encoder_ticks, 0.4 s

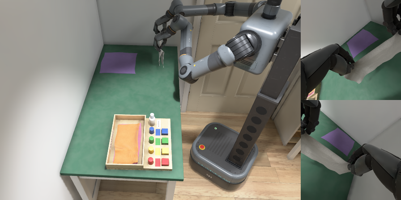R joints 61 37 -57 80 60 -56 16, 701 -44 185, 0 0 -100, 80 60 0, 0, tips 18 46 120, 25 60 124, 6 61 124, -13 56 121. L joints 38 20 -41 100 2 -108 80, 597 100 186, 0 2 -100, -81 -59 -1, 0, tips 17 -46 121, 25 -59 125, 6 -56 124, -13 -52 121. Torso joints 708. Base. Camera -152 1176 1051, 42 -55 -72, -79 -61 0
2743,2464,1402,2961,2734,1407,2230,0,18,46,120,25,60,124,6,61,124,-13,56,121,2476,2273,1577,3180,2075,816,2956,0,17,-46,121,25,-59,125,6,-56,124,-13,-52,121,708,0,0,2048

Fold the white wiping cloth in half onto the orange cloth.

2745,2460,1401,2957,2733,1406,2230,0,21,68,108,24,44,118,6,51,120,-13,56,121,2476,2274,1579,3179,2076,818,2955,0,21,-70,107,23,-39,116,6,-47,120,-13,-51,121,708,9,0,2078
